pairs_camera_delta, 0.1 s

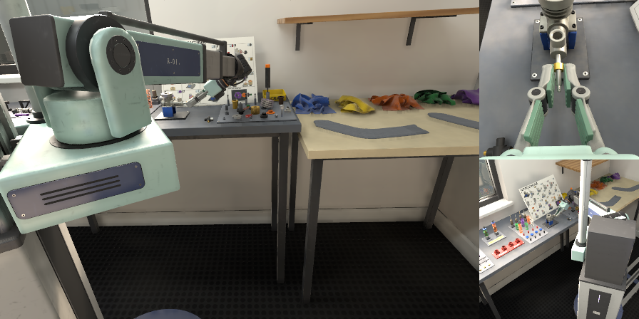R -187 -219 1062, -82 50 27, 3 -43 90, 10. Base. Camera 1161, -5 -90 -44

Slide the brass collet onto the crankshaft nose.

position x=-9 y=+0 z=+1 rotation rx=+0.0 ry=+0.0 rz=+0.1 grip=-10
